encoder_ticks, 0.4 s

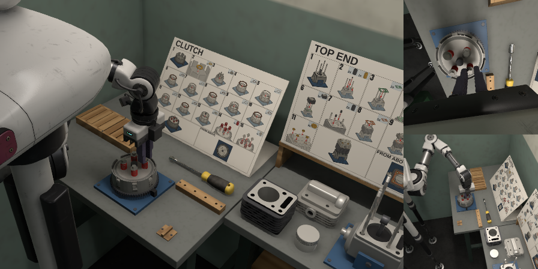R joints -63 108 95 137 -98 -74 -155, 565 -31 907, 0 1 -100, 99 -13 0, 16. Torso joints 640. Base. Camera -182 -522 1643, 74 33 -59, 45 -89 6
1336,3273,3131,3611,927,1206,279,16,640,0,0,2048

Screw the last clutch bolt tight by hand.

1335,3273,3131,3613,931,1210,243,0,640,0,0,2048
